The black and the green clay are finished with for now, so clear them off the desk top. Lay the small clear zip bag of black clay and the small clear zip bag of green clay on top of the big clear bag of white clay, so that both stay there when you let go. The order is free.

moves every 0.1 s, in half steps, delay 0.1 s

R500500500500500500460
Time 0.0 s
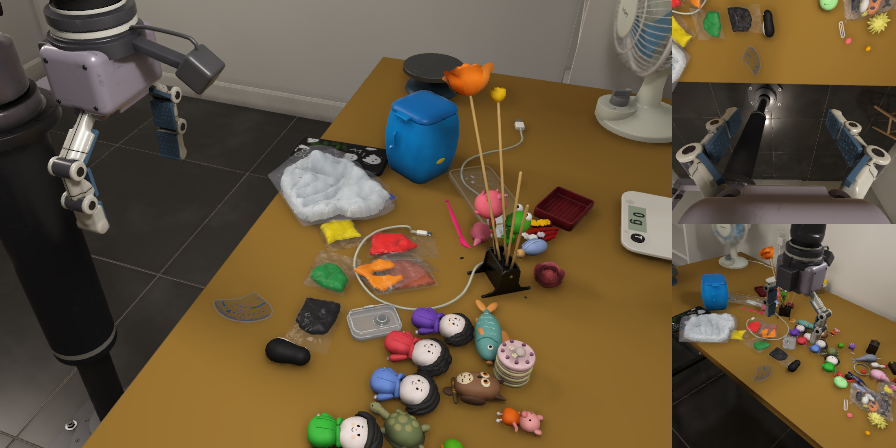C539 R456582354500600500464499407106

R509510504500500500460
R524524509500500500460
R543542516500500500465
R561558521
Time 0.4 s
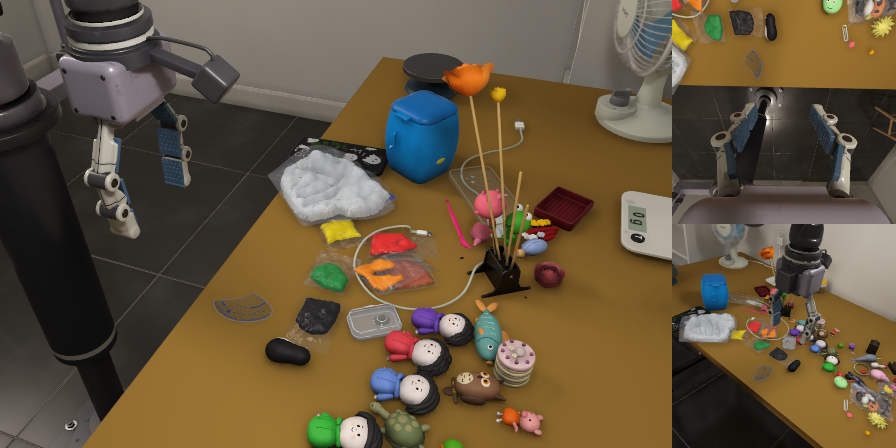C539 R459585355500600499464499407065

R571568527
R575572528
R575574528
R573574527
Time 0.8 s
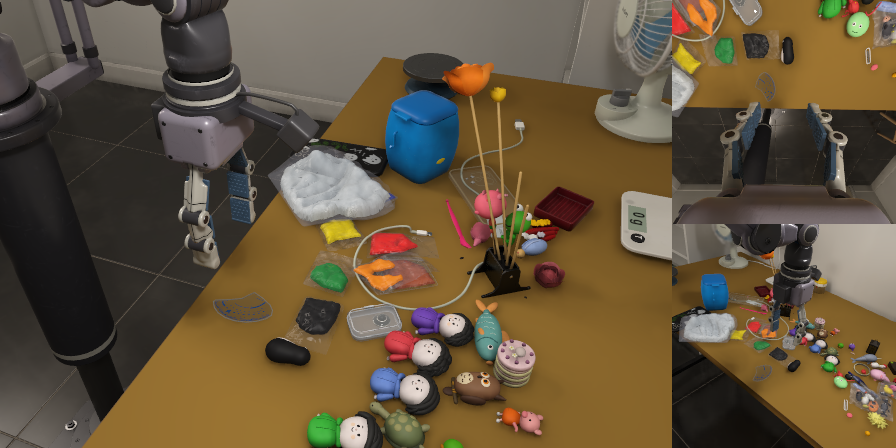C539 R474600361499600499464499407063

R571576527
R566576524501498498500
R553566518
R536550512
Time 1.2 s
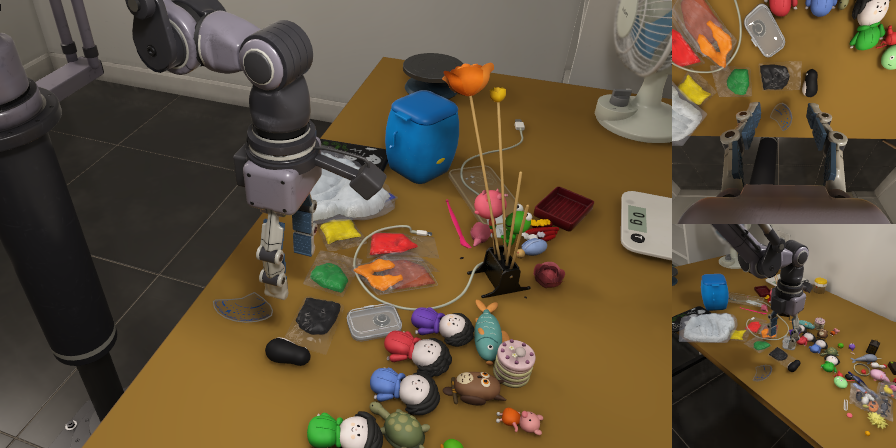C539 R489617366500600499464499407063

R519530507
hold
hold
hold
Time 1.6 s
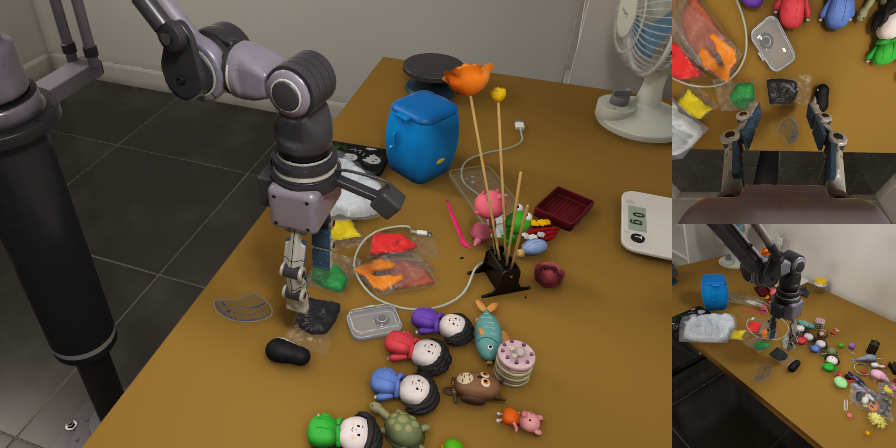C539 R493622367500600500464500407063

hold
R504518500
R507536499
R509548500
R506552501
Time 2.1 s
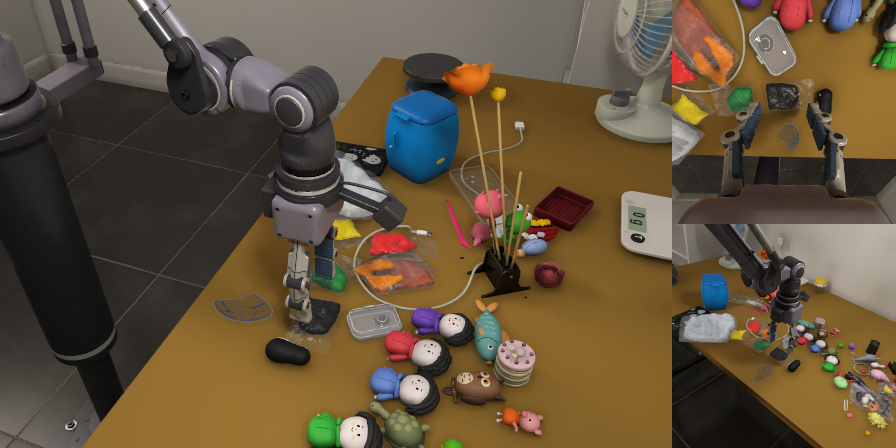C539 R494627367500600500464500407063

R504544500
R500530500502500501489
R500514500
R500502500500500500479
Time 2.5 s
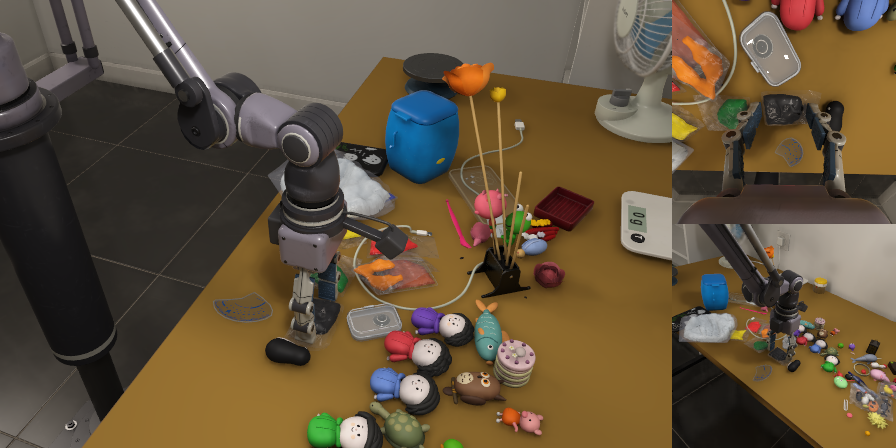C539 R494636367500600500464500407055

hold
hold
R500500500
hold
hold
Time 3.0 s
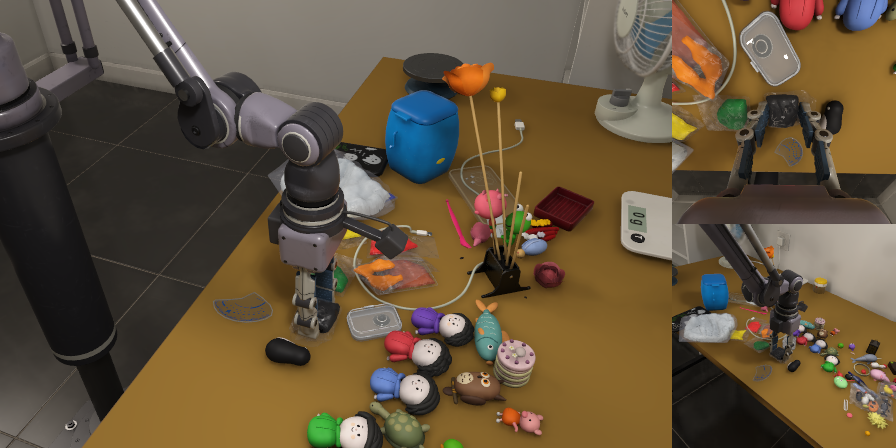C539 R494635367500600500464500407040

R500486500
R501468503
R502448510
R503438517
R502446521
